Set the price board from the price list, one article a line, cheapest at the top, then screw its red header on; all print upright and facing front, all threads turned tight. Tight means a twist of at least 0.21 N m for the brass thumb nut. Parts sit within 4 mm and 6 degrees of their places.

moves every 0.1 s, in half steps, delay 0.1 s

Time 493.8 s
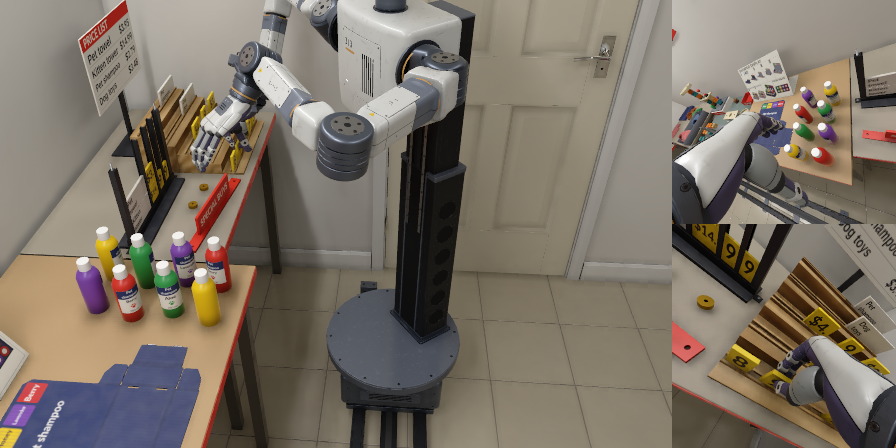C538 R413753690500600500400500509002t515537624i523554626m506555625r491540560l480538554e459636728 L433677544500600500586500552096t515512623i521394624m504394625r487393622l472396602e500640487

R477406475
R458410457504500501500
R442420442506500500500
R434426434508500500500
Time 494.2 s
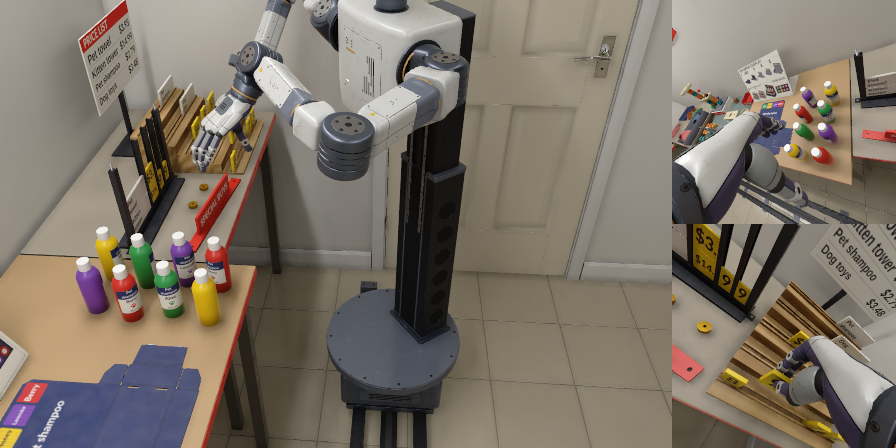C538 R409735686500600501400500510002t515537624i523555626m506554625r491540560l480538554e467628730 L433677544500600500586500552096t515512623i521394624m504394625r487393622l472396602e500640487

R434428432508500500500
R436428434506500500500
R438428433506500500500
R436428434506500500500
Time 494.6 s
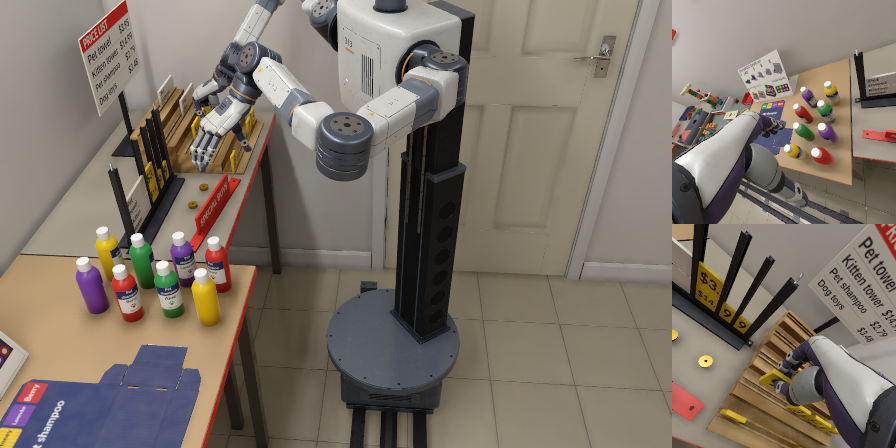C538 R396721673500600507400500509002t515537624i523555626m506554625r491540560l480538554e461631728 L433677544500600500586500552096t515512623i521394624m504394625r487393622l472396602e500640487

R436430434506500500500
R434428434507500502500
R434428434507500502500
R436428434508500500500
